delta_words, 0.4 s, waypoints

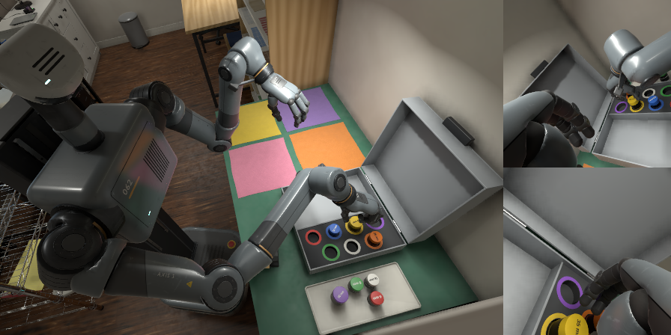R 225 740 321, 0 98 -17, 100 0 0, 47, tips 16 15 124, 26 78 125, 6 78 125, -13 40 66. L 40 541 565, 15 98 -9, -83 17 53, 48, tips 16 -15 123, 26 -79 125, 6 -80 125, -15 -79 121. Base. Camera 1599, -11 80 59, 99 13 0

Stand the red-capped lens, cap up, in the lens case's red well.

R up 20 tipaway 0t500500500i500500500m500500500r500500499 L right 0 open 1t500500500i500501500m500501500r500501500
